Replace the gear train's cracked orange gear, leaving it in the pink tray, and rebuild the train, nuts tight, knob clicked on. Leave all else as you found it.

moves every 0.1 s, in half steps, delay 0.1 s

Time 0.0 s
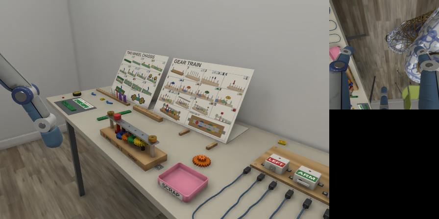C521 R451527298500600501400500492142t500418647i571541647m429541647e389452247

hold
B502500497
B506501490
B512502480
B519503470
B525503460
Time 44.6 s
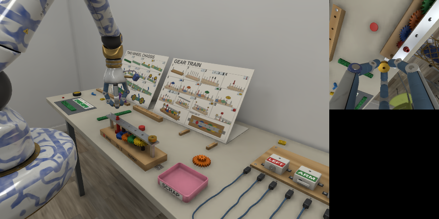C521 R455572452500600500421500439022t500482647i516509647m483510646e446462387

R536506542501604498500
R533514538501604498500
R529526533500604500500m514492493
R526538527500604500500
R518546520501602498500
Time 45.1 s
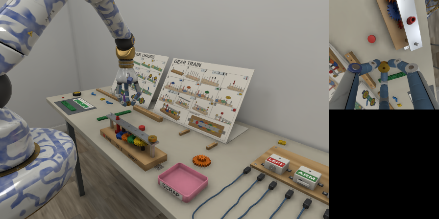C521 R465575462500600500406500533022t500482647i516509646m483510646e445468398

R512550514501602498500e482524543
R508552510501604498500
R504554505501602498500
R503552502501588498500
R502550501500572500500
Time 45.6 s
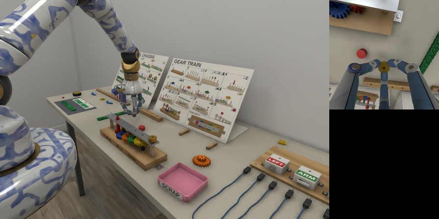C521 R468588466500600500465500594022t500482647i516509646m483510646e441476409

R500540500500542500500
R500526500
R498512499t500509496i489494495m512493494
Rt500508497i491495496m510494495
hold
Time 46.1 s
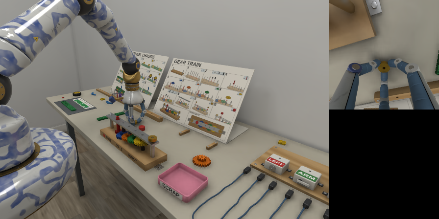C521 R468599466500600500508500600022t500482647i516509647m483510646e440481414

hold
Rt500504498i495497498m505497498
Rt500501500i499500500m501500500
R500498500t500499500i501500500m499500500
Rt500498500i501501500m499501500
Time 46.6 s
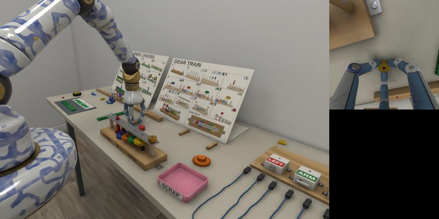C521 R468599466501600500508500600024t500481647i517510647m482511647e440481414

Rt500498499i502501499m498501499
R500496500t500498499i502501499
R500478500t500492500i507504500m493504500
R501456498500508500500i507504500
R502438497500542500500m496502501
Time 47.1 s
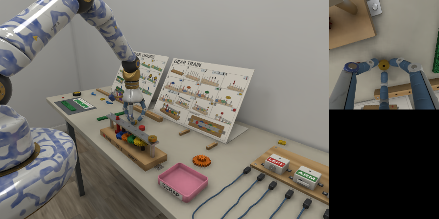C521 R468595466501600500509499600036t500474647i522513647m478513646e440480413

R503430495500580500500
R504426489500598500500
R508428479500604500500
R512440463500604500500
R516454449497604501500
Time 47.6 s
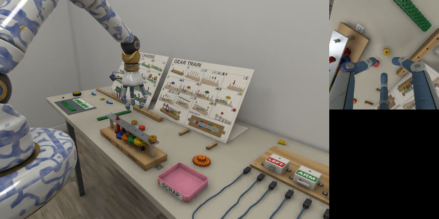C521 R470577462501600501578499563042t500471647i525515646m475515647e431470408

R521472438497604501500
R525490431500604500500
R527498427500604500500
R527498427498604499500
R526498429498602499500
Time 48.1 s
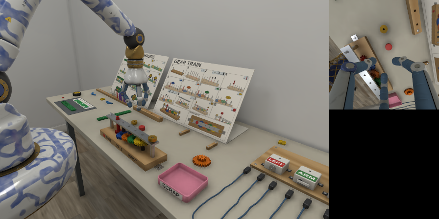C521 R476572444500600501595500470042t500471647i525515646m475514647e426462401

R526500429498602499500
R527500427500604500500
R525500426500604500500e490496497
R525500426497604501500
R524500428497604501500
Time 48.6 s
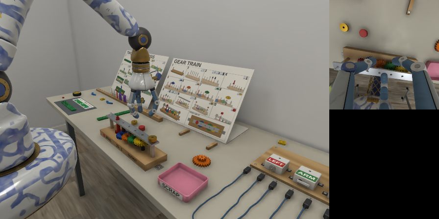C521 R483572425500600501527501404042t500471647i525515646m475514647e424460398

R526500429498602499500
R526498429498602499500
R526498429498602499500
R526500429498602499500
R525502431498600499500
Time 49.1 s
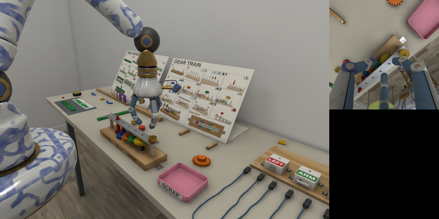C521 R489572407499600501443500418042t500471647i525515646m475514647e425460399

R521506438498590499500
R513514459498564499500
R508522479498536499500
R502526492498514499500
R501524498
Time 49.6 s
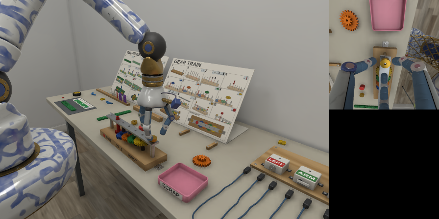C521 R494575393500600500403500475042t500471647i525515646m475514647e428464403

R500514500500500500500
hold
R500500500
hold
R498500499t500504500i498499500m503498500
Rt500509500i493496500m508495500
R498502499t500512500i490494500m510494500
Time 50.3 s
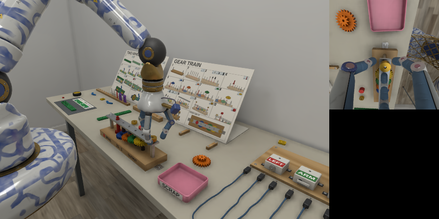C521 R493578393500600500403500476041t500472647i525515646m476514647e430466404

R498502499t500506500i491494500m505497500
Rt500504500i496497500m501500500
Rt500503498i497499498m505497497
Rt500508497i493496496m511494495
Rt500509496i490495495m513493494
R501500498500492500500m512494495
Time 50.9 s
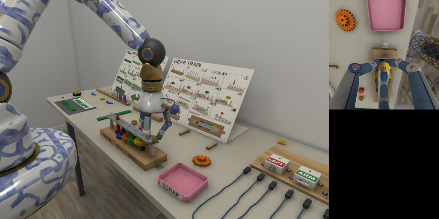C521 R493579393500600500403500476023t500482647i517510647m482510647e430466404

R501500498500454500500
R500498500500412500500i491494495
R498498499499394502500t500509496i490492495m514493494
R499500497499390502500t500510495i489491494m516493493
R501500498502390501500t500511494i488492493m516493492
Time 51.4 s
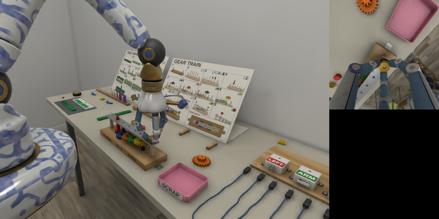C521 R493578393500600499438499422022t500482647i516510646m482509647e432462398

R501498498502390501500
R501498498500390500500t500511495
R501498498500390500500i489492494
R501498498502390501500
R501500498502390501500
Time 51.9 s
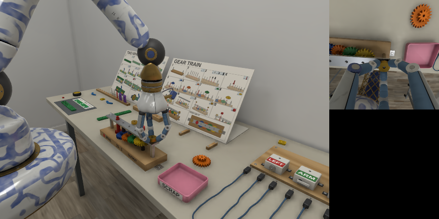C521 R493578393500600500536500407022t500482646i516509646m483509647e436458389

R501500498502390501500
R501498498500390500500
R503498499500390500500
R502500501502390501500
R502500501501390503500
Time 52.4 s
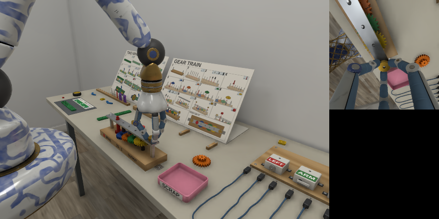C521 R493578393500600500599500485022t500482647i517509646m483509646e439456381

R502500501500390500500
R502500501500390500500
R500498500502390501500
R500500500502390501500e507500483
R500500500500390500500
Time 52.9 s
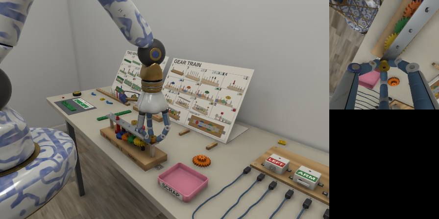C521 R493578393500600500563500578022t500482646i517509646m483509646e443455374

R500500500500390500500t500512495i487493494m514493494
R500500500500390500500
R500500500500390500500
R501500503501390503500
R499500502501390503500
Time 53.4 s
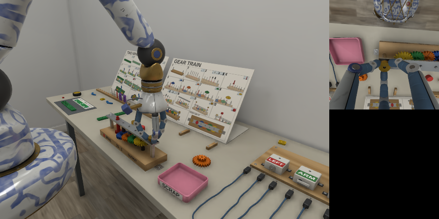C521 R493578393500600500464500593022t500482646i517509646m483509647e445455369

R500500500500390500500
R500500500501390498500
R500500500502392501500
R500500500502392501500
R500500500500390500500
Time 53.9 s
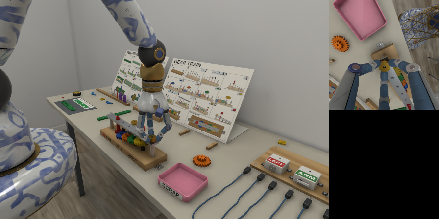C521 R493578393500600500401500517022t500483646i517510646m483509647e448456363

R500500500500390500500
R500500500502398501500e520508463
R500498500502436501500
R500500500501478498500
R500500500
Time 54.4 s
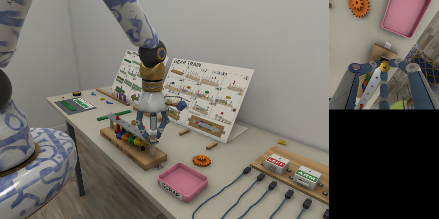C521 R493578393499600500420499440022t500483646i517510646m483509647e452457356

Rt500509496i489493495m513493494
Rt500506498i493496497m508496497
R500498500t500502499i498498499m503498499e505502491
R500498500500504500500t500499500i501500500m499500500e504504489
R500498500500518500500i501501500m499501500e502502492
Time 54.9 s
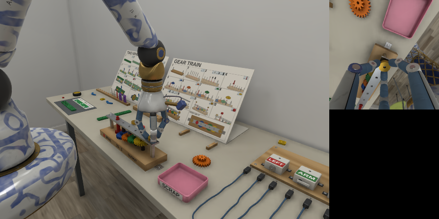C521 R493578393500600500420500440024t500482647i518510647m482510648e452457355

R500496500500536500500t500499500i501501500m499501500
R500498500500566500500t500498499i502501499m498501499
R500500500500592500500t500495499i503502499m496502499
R500500500499604502500t500495499i502501500m497502499
R498500499499608502500t500497500m499501500
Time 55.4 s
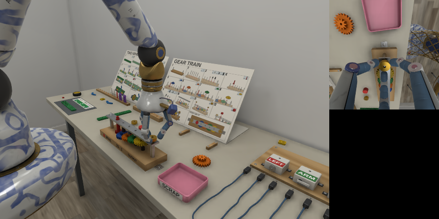C521 R493578393500600500400500494031t500477646i521512646m479512647e451457356

R500500500498608499500
R500500500498606499500
R500500500500606500500
R501498498500608500500
R501498498498608499500
